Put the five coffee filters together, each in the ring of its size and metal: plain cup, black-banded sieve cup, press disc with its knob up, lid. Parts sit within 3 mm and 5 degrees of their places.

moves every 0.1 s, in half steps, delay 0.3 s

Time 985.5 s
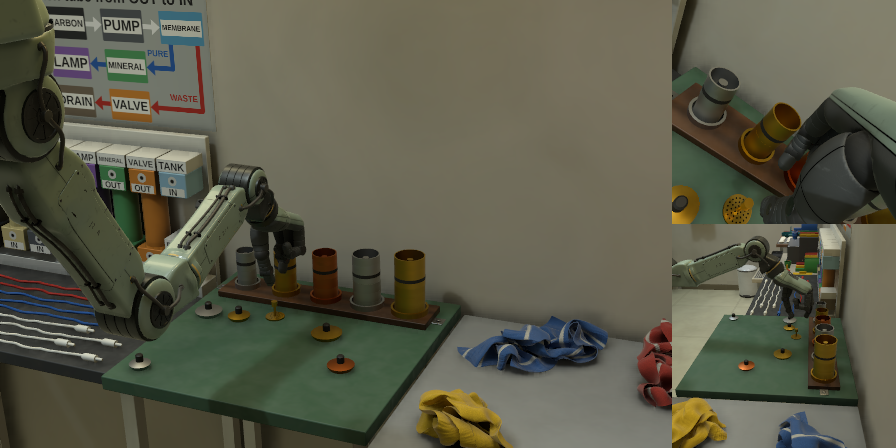C521 R462706709502600504542495590018t519530648i520582650m508552589r487548580e416669601

R500510500
hold
hold
hold
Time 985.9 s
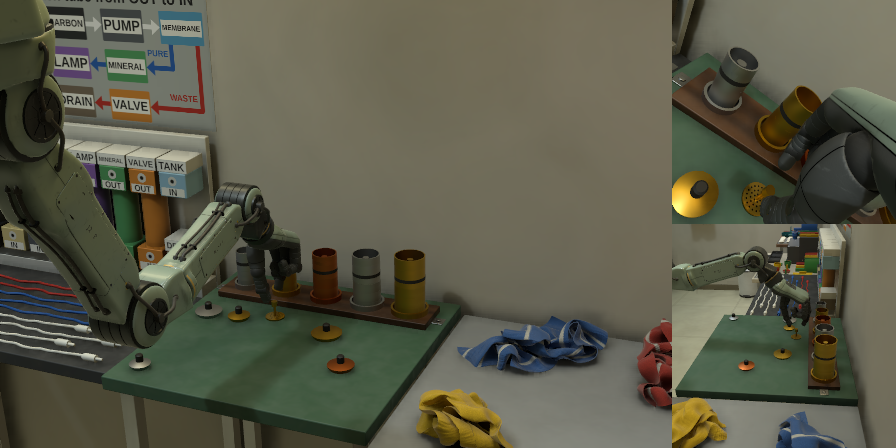C521 R461712708502600504542496590018t519530648i520582650m508552589r487548580e415670600

R504510498t500503500i500498500
R505520496t500504500i500496500
R503522496t500504500
R502518499500502500500t500504500i501496500
R500512500t500504500i501496500
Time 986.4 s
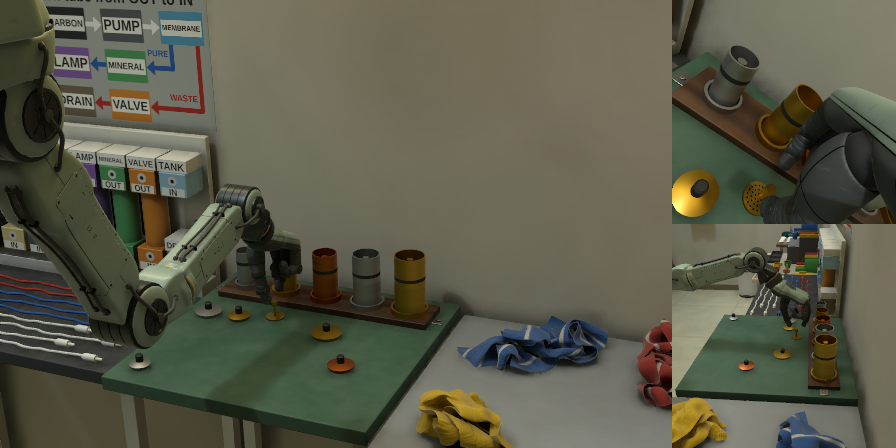C521 R461713708502600504542496590016t520531648i520581650m508552589r487548580e415670599

R498506501i501496500
Rt500503500i500496500
Rt500503500i500496500
R500500500t500504500i500496500
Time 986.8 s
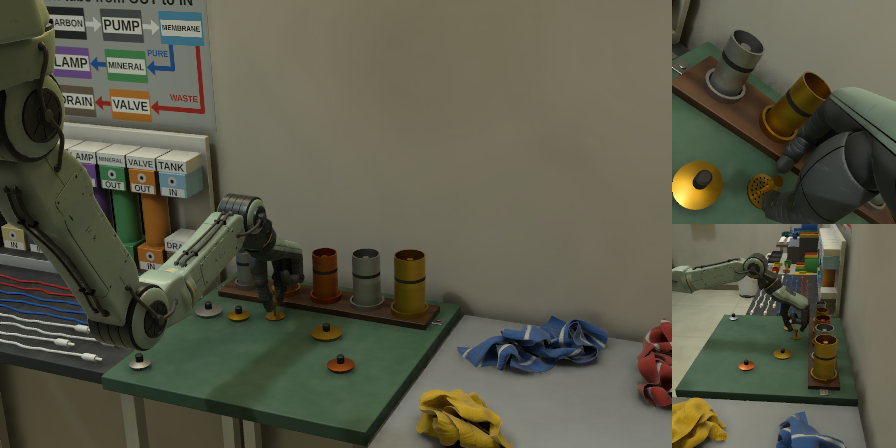C521 R461717708502600504543496590009t520536648i521576650m508553589r487548580e415670599

Ri500496500
Rt499504500i500496500
Rt500504500i501496500
Rt499500500i500499500
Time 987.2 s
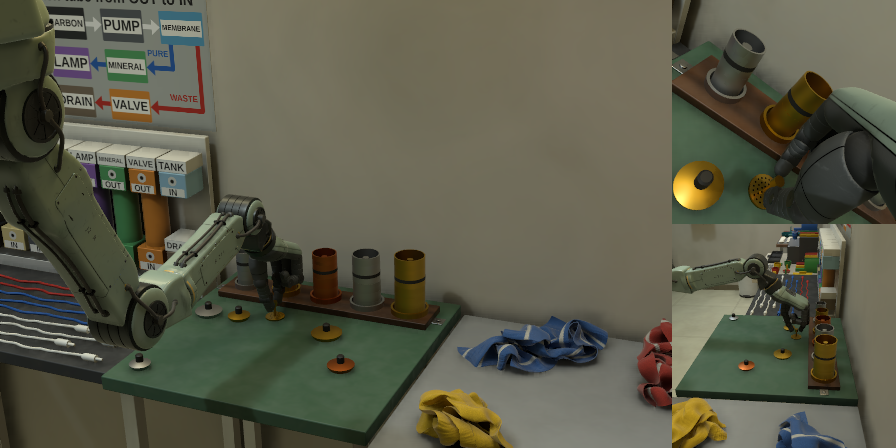C521 R461717708502600504543496590003t520540648i521571650m508553589r487548580e415670599

Rt501504498i501495498m500500499r500500499
R500490500t501509497i501491497m500499496r500500496
R500476500t502512496i502488496
R500454500i502489496m500500496r500500496
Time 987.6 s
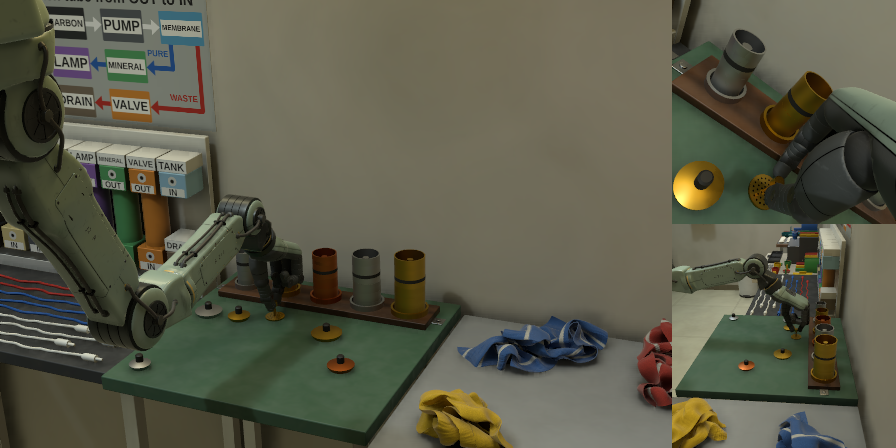C521 R461717708502600504543496590001t519541649i522570650m508553589r487548580e415670599

R500436500m500500496r500500497
R503418507t501511497m500500496r500500497
R504412518m500500496r500500497
R508418536m500500496r500501497
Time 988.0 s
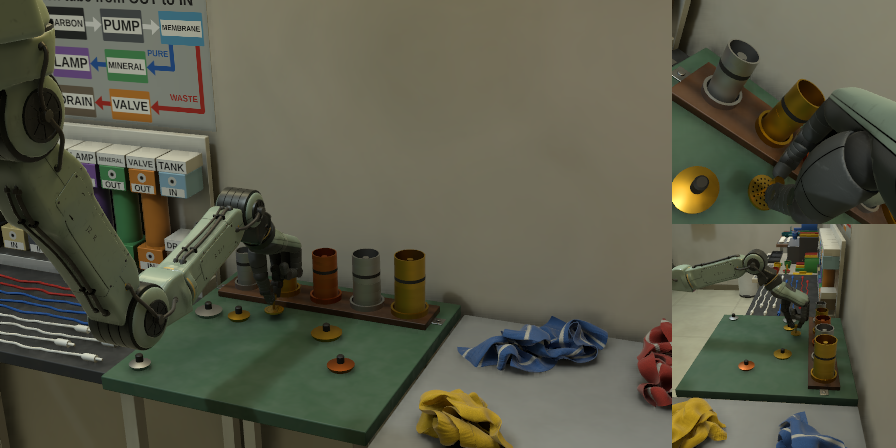C521 R461709708502600504543496590000t520543648i522568650m508552585r487548575e415670600

R513434556
R515454568m500500496r500501497
R515474573
R514494562
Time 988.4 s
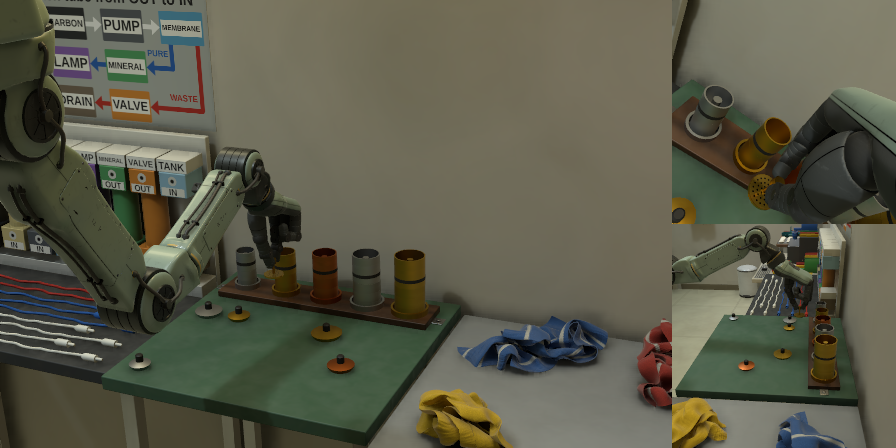C521 R463691714502600504543495590000t520543648i522568650m508552580r487549571e419663610

R510508544m500502499r500501498
R505516524
R503516510
R501510502
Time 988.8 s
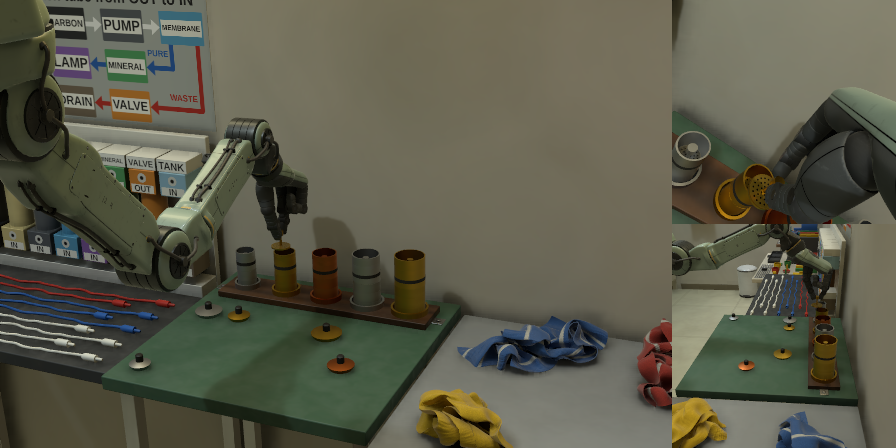C521 R466687728502600503543497590000t520543648i522568650m508552577r487550569e423653622

hold
hold
hold
R500502500
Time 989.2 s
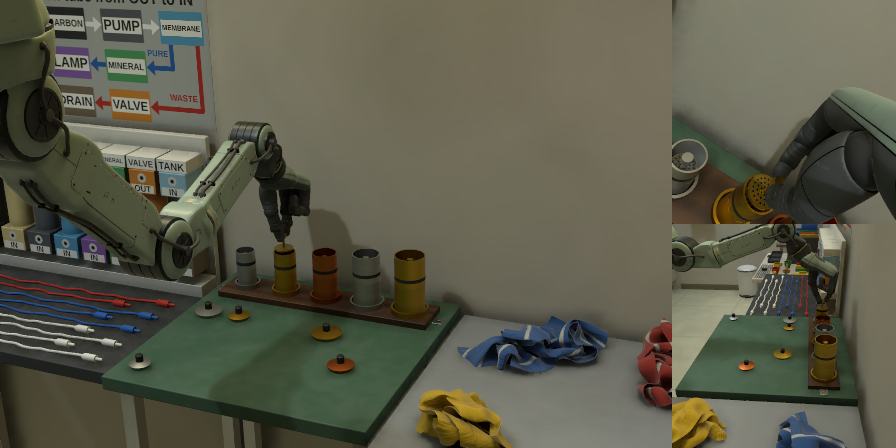C521 R466690730502600503543496590000t520543648i522568650m508554576r487551568e423653622

R502504499
R502506499
R500506500
R500506500t502512497r500501500
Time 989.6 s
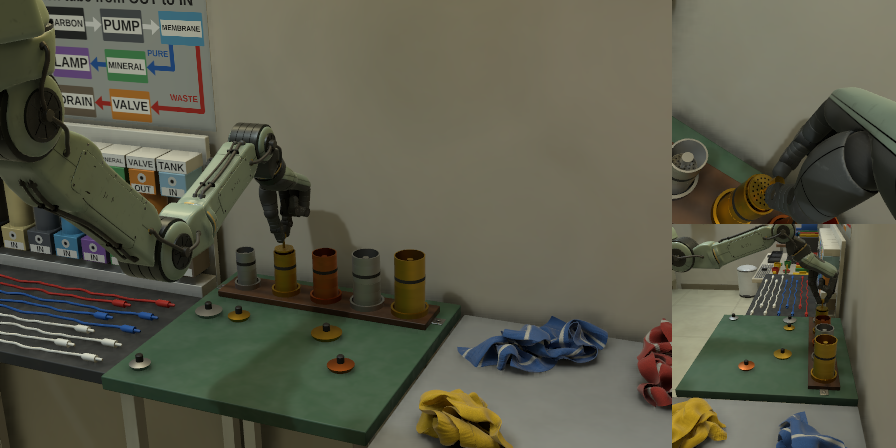C521 R467690730502600504543496590000t520543648i522568650m508554576r487551568e423653622

R500506500
hold
hold
hold
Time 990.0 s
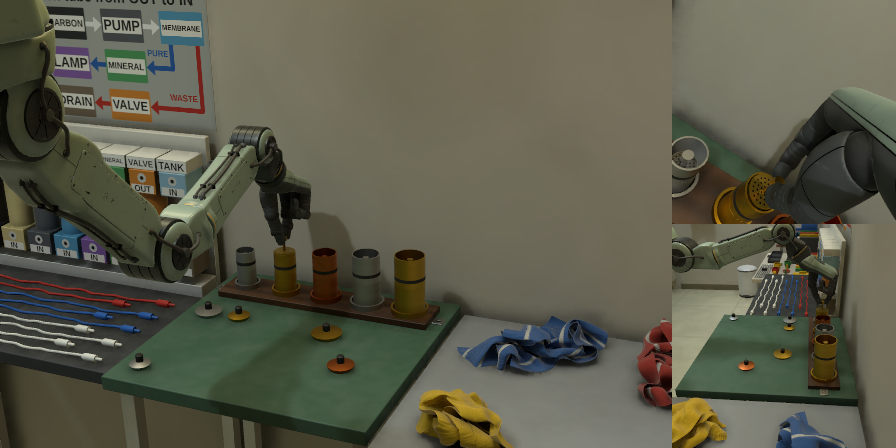C521 R467692730502600504543496590000t520543648i522568650m508554576r487551568e423653622

R500506500
R498512501
R498516501
R500516500
R499512498
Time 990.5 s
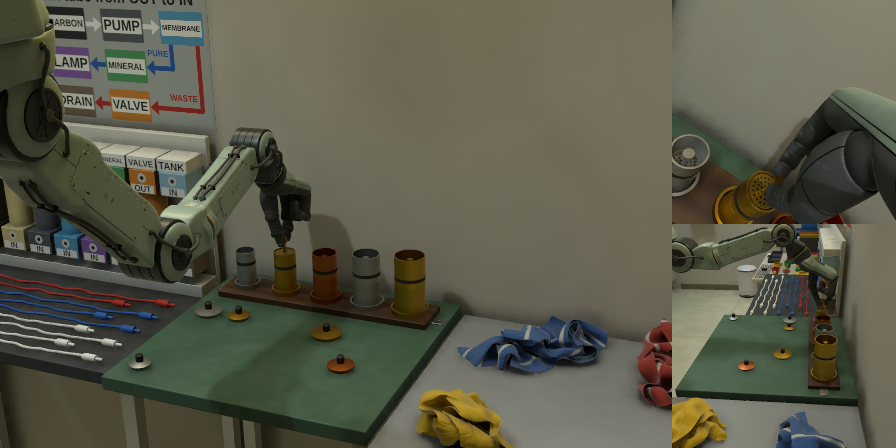C521 R467693730502600504543496590000t520543648i522569650m508554576r487552568e423653621

R499506498
hold
hold
R500502500t501506498i501494498
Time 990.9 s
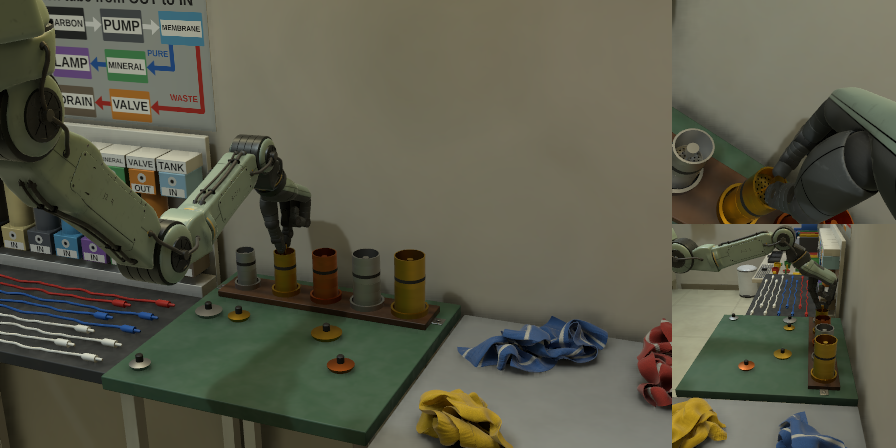C521 R466696730502600504543496590000t520543648i522569650m508554576r487552568e423654621

Rt500501500i500499500
Rt500499500i500501500
Rt500499500
R500498500t500499500i500501500
R500494500t500499500
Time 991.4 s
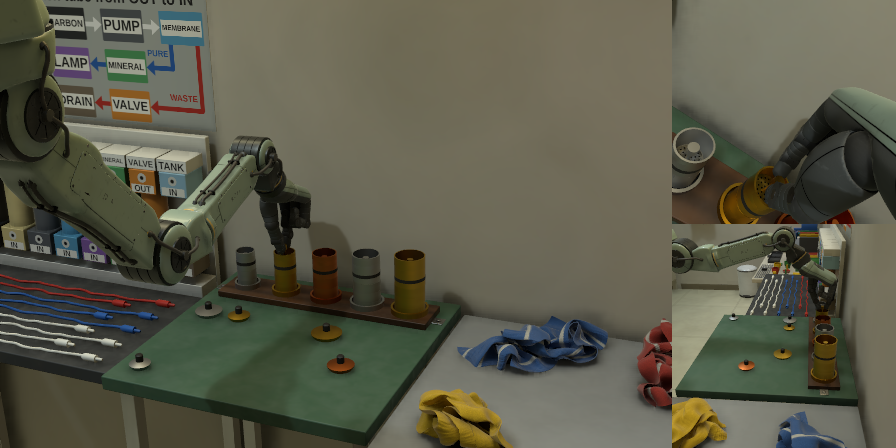C521 R466696730502600504543496590001t520542649i522570650m508554576r487552568e422654621

R500486500t500495500i499505500m500500501r500500501
R498478496t500491500i498509500m500501504r500498505
R488476488t500490500i498511500m500498508r500499506
R475480476m500496507r500499506
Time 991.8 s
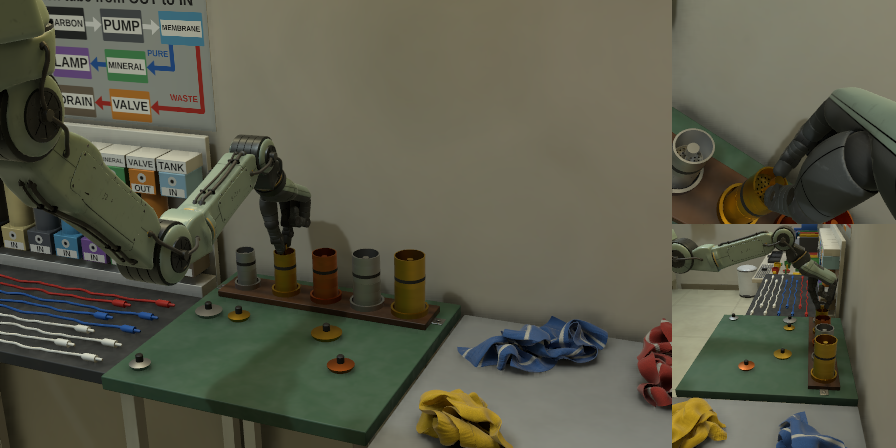C521 R466695730502600504543496590004t519540649i522571650m508554576r487552568e423654621

R459498460t500496500m499499507r500499506
R445518449m499500506r500499505
R437536442r500499504
R436546440
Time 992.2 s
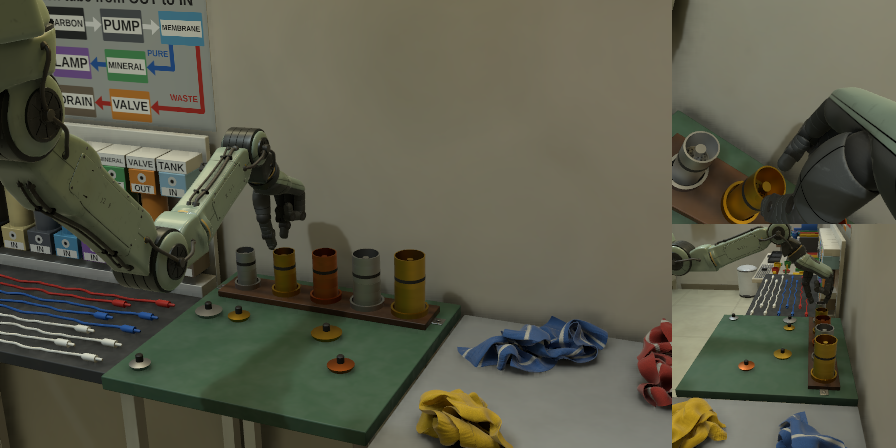C521 R461691725502600504543495590017t519530649i520582650m508551585r487550575e419659617

R445558446r500499502
R455564457
R471560472
R481552484
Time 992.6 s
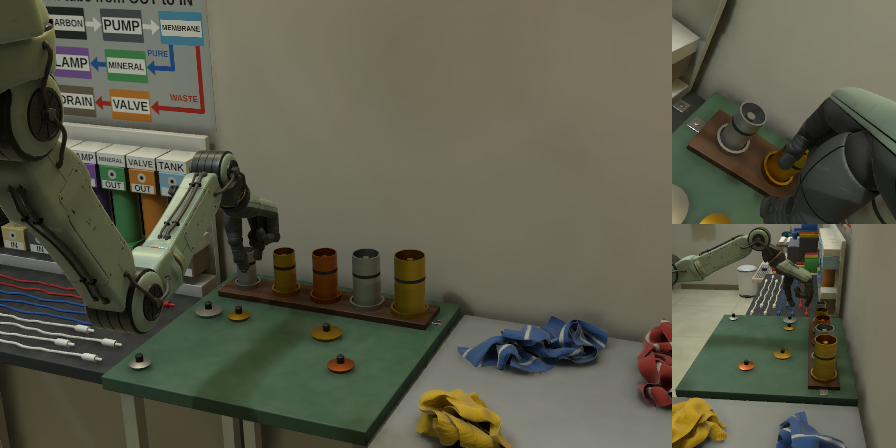C521 R448701712502600504543495590019t519530649i520583650m508552589r487549579e410670603

R492538493
R498524496
R500510500
hold
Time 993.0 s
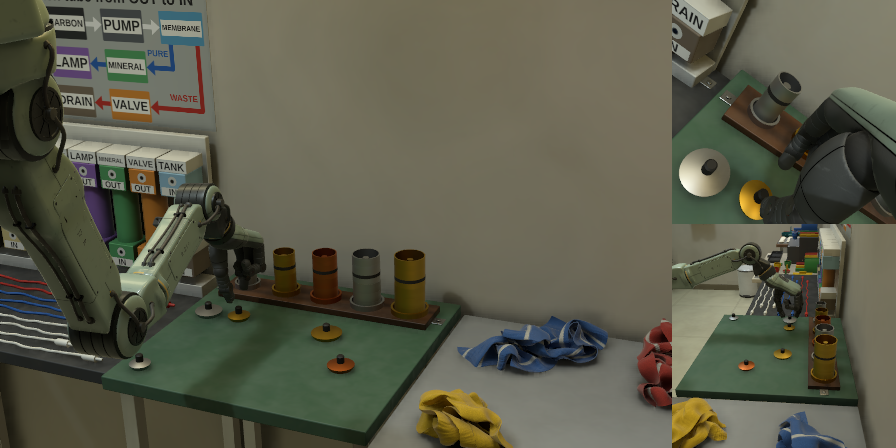C521 R443712708502600504543496590019t519530649i520583650m508552589r487548580e407673596

hold
R504510498500502500500t500502500i500498500
R505522497t500505500i500494500
R503524496t500505500i501494500
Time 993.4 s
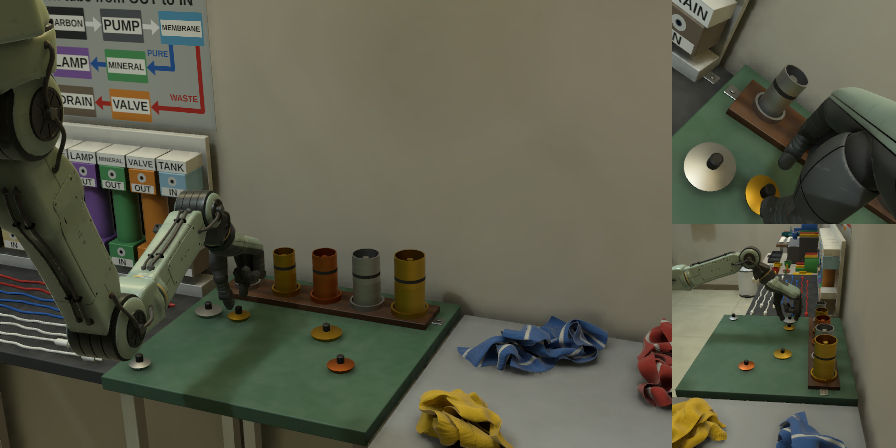C521 R443714708502600504543496590019t519530649i520583650m508552589r487548580e407673596

R501520497t500505500i501494500
R500514500t500504500i501494500
R500508500t500504500i500494500
Rt500504500i500494500
